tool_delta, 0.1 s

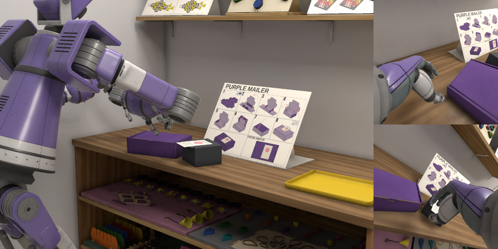R -92 394 1899, 32 93 18, 78 -36 51, 30, tips 15 24 124, 24 69 126, 6 70 126, -10 41 66. L -210 405 2207, 30 88 -37, -83 5 -56, 55, tips 15 -12 125, 24 -82 126, 6 -82 125, -10 -40 66. Base. Camera 524, 0 19 98, 100 0 0

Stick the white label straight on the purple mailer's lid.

R468499501491497512501t500500500m500501500r500500500 L508510503493486513499t500500500i500500500r500500500 B500500500
